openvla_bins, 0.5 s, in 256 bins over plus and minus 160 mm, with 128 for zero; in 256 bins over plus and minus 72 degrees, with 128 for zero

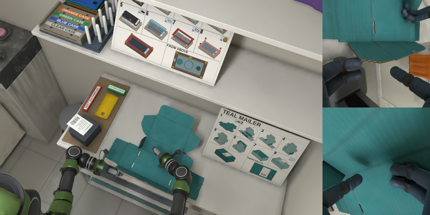R -9 259 1452, -28 5 96, 60 79 13, 43, tips 0 -31 129, 12 30 130, -12 29 131. L -206 324 1382, 69 43 59, 64 5 -77, 44, tips 0 31 130, 12 -30 130, -12 -30 131. Base. Camera 1407, 5 -50 -87

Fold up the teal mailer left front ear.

128 128 128 128 128 128 97 128 128 128 128 128 128 128 128 128 160 93 136 124 127 129 89 128 128 128 128 128 129 128 128 128 128 128 128
